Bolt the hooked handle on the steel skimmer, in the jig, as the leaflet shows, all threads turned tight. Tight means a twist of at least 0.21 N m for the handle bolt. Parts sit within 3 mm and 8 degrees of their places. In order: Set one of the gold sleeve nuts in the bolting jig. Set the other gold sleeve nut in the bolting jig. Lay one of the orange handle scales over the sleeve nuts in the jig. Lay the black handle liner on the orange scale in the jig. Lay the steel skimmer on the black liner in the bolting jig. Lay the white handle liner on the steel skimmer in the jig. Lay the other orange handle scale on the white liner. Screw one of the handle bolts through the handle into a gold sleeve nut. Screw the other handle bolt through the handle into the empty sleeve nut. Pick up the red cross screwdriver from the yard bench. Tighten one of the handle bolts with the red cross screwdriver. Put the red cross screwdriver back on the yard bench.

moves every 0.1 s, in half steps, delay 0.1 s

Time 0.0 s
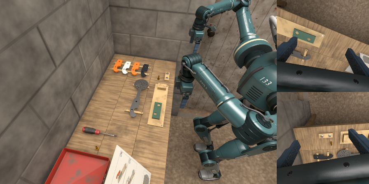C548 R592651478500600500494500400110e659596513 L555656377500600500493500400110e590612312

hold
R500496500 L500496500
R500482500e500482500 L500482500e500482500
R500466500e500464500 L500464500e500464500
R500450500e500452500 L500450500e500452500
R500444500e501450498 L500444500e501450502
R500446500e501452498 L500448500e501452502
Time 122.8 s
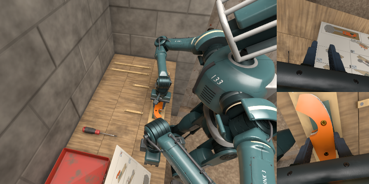C548 R536710404497600500403497525047e543646478 L517663307499600501480500402026e559603245

R505504497499498496500
R505504495499494496500
hold
R503504497
R501504498
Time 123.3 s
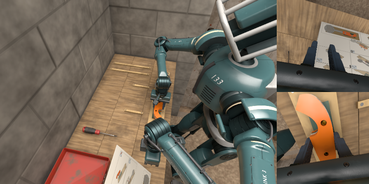C548 R536710403498600500403498524047e543645478 L517663307499600501480500402026e559603245

hold
R502502500
R502504501
hold
R502504501498502499500
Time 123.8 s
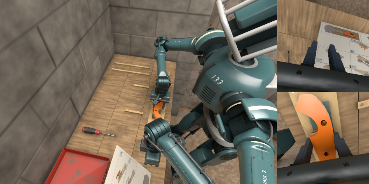C548 R535710403499600500403499523047e543645478 L517663307499600501480500402026e559603245

R502502501500506498500
R504504501
R502504501500500498500
R502504501500494498500
R502504501500494498500
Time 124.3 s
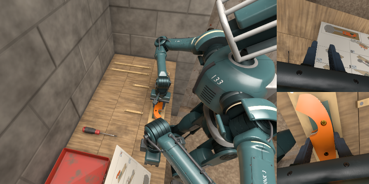C548 R536710404499600499403499525047e544645478 L517663307499600501480500402026e559603245

R502504501500498500500
R504504501500504498500
R504504501500506498500
R504504501500502498500
R502504501500496498500
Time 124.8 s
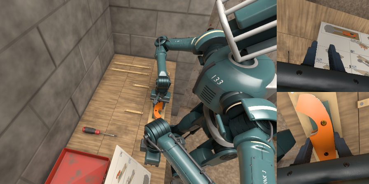C548 R536710404498600499403498525047e544645478 L517663307499600501480500402026e559603245

R502504501500494498500
hold
R502504500500502498500
R502504500501506498500
R502504501
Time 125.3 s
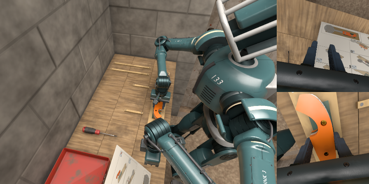C548 R535710404498600499403499524047e544646478 L517663307499600501480500402026e559603245

R502504501500496498500
R502504501500492498500
R503504503500496498500
R503504503500502498500
R502504501500506498500
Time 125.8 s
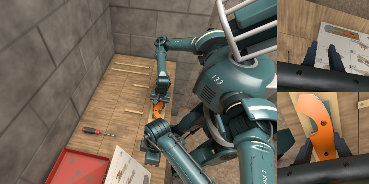C548 R535710404499600499403499523047e544645479 L517663307499600501480501402026e559603245

R505506503
R505504503500500500500
R505504503501494498500
R506504501501494498500
R506506501501500498500
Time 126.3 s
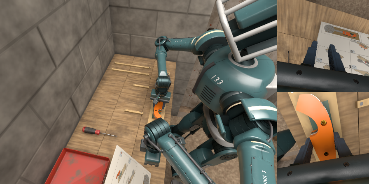C548 R535710404498600499403499523047e544645478 L517663307499600501480500402026e559603245

R506504501500506498500
R506504499
R506504499499500496500
R504504499500494498500
hold
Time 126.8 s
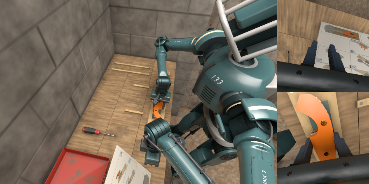C548 R536710404498600499403498525047e544646478 L517663307499600501480500402026e559603245

R501504498
R501504498499500496500
R502504500499504496500
R500504502500504498500
R500504502500500498500
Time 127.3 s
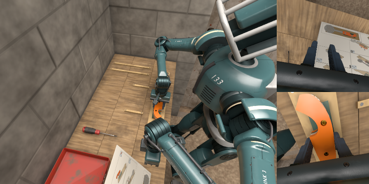C548 R535710403499600499403499525047e544646478 L517663307499600501480500402026e559603245

R503504503500494498500
R501504506
R503504505500500500500
R503504503502506500500
R505504505501506498500
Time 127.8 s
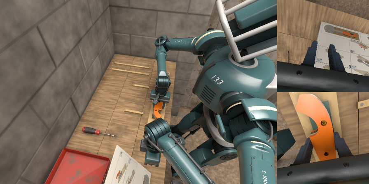C548 R535710404498600499403498524047e544646479 L517663307499600501480501402026e559603245

hold
R507504504500498498500
hold
hold
R505504503
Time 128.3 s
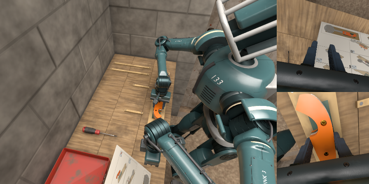C548 R536710404498600499403498525047e544646479 L517663307499600501480501402026e559603245

R504504501501500498513
hold
hold
hold
hold
hold
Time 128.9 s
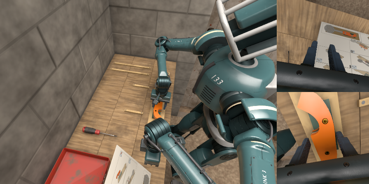C548 R536710404499600499403499525060e544646479 L517663307499600501480500402026e559603245

R500478500
R499460506500498500497
R504458534500492500500
R510472566500484500496
R513488587500472500500
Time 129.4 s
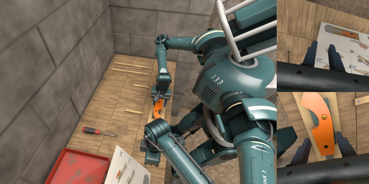C548 R537704408499600499402499521053e548640485 L517663307499600501480501402026e559603245

R515500597500464500495
R518506601500462500500
R522506600500462500496
R526506599502460500500
R530504598502460500495
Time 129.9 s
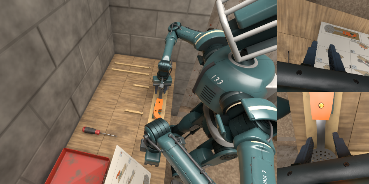C548 R541704434499600499401499489044e574629502 L517663307499600501480501402026e559603245

R534506597500460500500
R535506596500460500496
R539506595502460500500
R540504591502460500497
R542504589500460500500
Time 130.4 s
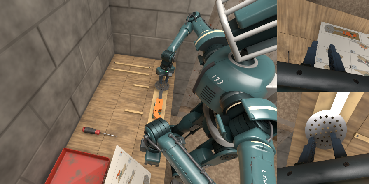C548 R551705459500600500410500455032e602616506 L517663307499600501480501402026e559603245

R540504581500462500500e579464487
R531504560500468500500e557474488
R520502540500476502500e536486489
R511502522502486500500
hold
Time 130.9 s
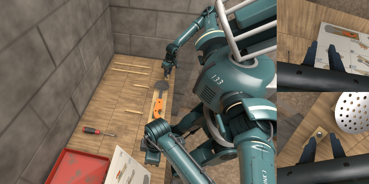C548 R559706475500600500426500433032e616610504 L517663307499600501480500402026e559603245

hold
R500500498500500500500
R500502500500500500496
R499518504
R498534509
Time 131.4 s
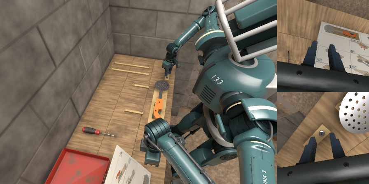C548 R559706476500600500427501432028e615610504 L517663307499600501480500402026e559603245

R500542508
R499540506
R500532502
R500520500
R500508500
